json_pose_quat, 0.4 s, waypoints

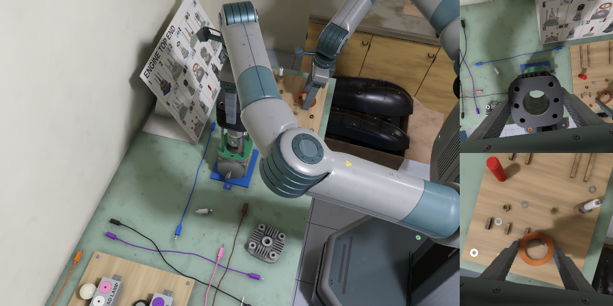R 498 -294 843, 15 3 -99, 14 -99 -1, 74. L 657 28 1104, 0 0 -100, 1 -100 0, 95. Base. Camera 466 737 1924, 16 -55 -82, -96 -29 0
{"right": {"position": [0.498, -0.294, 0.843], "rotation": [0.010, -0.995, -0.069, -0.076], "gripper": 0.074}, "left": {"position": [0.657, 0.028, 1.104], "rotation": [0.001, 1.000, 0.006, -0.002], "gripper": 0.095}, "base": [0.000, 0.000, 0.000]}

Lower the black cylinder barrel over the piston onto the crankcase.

{"right": {"position": [0.497, -0.294, 0.843], "gripper": 0.064}, "left": {"position": [0.656, 0.028, 1.032], "gripper": 0.084}}
